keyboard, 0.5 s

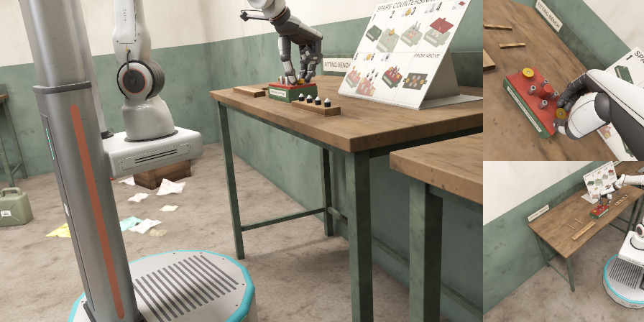R 170 124 1313, 1 100 1, 78 -2 63, 27, tips 22 42 177, 34 91 178, 9 90 178, -14 57 94, -31 55 85. Base. Camera 1058, -3 28 96, 99 11 0

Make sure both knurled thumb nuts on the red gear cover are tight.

> x7 thumb 0 2 -1 index 0 -8 0 middle 0 -5 -1
